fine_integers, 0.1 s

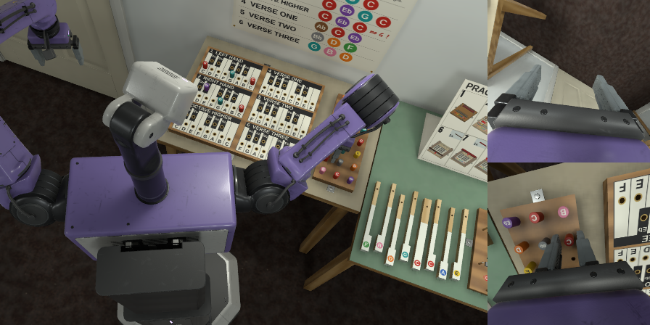R 285 -509 50, -19 9 -98, 41 91 0, 29. L 521 271 254, 0 0 -100, 0 100 0, 94. Base. Camera -269 -92 1290, 40 -11 -91, -8 -99 8
28479,-50914,5035,-6098,-28704,-677,2943,52068,27067,25394,7,31401,7,9400,0,0,0

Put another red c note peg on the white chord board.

28487,-50923,4219,-6107,-28719,-674,2943,52074,27078,25385,7,31401,7,9400,0,5,-1
